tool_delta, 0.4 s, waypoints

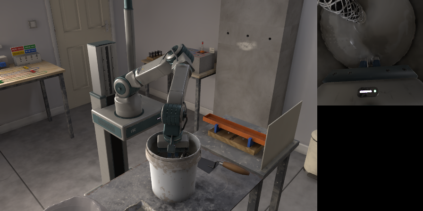R 43 638 846, 2 99 12, -100 1 2, 11. Base. Camera 1567, -1 42 91, 100 2 0

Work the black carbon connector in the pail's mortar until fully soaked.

R535500497499522500521 B500500500
